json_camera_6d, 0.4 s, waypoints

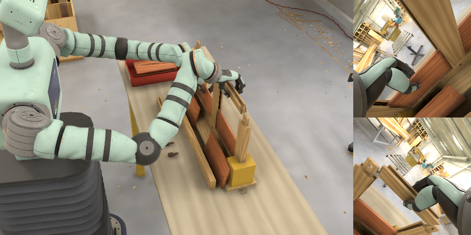R 181 -80 1250, 24 69 68, 92 -38 5, 15, tips 13 25 104, 18 53 105, 3 53 105. L 118 -106 1515, 1 74 67, -97 16 -16, 14, tips 13 -27 103, 17 -53 105, 4 -53 105. Base. Camera 1075, 0 -75 -67
{"right": {"position": [0.181, -0.080, 1.250], "rotation": [-0.297, -0.619, 0.727, 0.924, -0.379, 0.055], "gripper": 0.015, "thumb": [0.013, 0.025, 0.104], "index": [0.018, 0.053, 0.105], "middle": [0.003, 0.053, 0.105]}, "left": {"position": [0.118, -0.106, 1.515], "rotation": [0.229, 0.654, -0.721, -0.973, 0.164, -0.160], "gripper": 0.014, "thumb": [0.013, -0.027, 0.103], "index": [0.017, -0.053, 0.105], "middle": [0.004, -0.053, 0.105]}, "base": [0.000, 0.000, 0.000]}

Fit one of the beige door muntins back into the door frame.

{"right": {"position": [0.181, -0.068, 1.262], "rotation": [-0.302, -0.594, 0.746, 0.919, -0.390, 0.062], "gripper": 0.000, "thumb": [0.013, 0.041, 0.099], "index": [0.017, 0.043, 0.102], "middle": [0.004, 0.046, 0.103]}, "left": {"position": [0.075, -0.141, 1.491], "rotation": [0.229, 0.659, -0.716, -0.973, 0.174, -0.152], "gripper": 0.031, "thumb": [0.013, -0.017, 0.105], "index": [0.017, -0.061, 0.105], "middle": [0.004, -0.062, 0.106]}, "base": [0.001, 0.000, 0.000]}
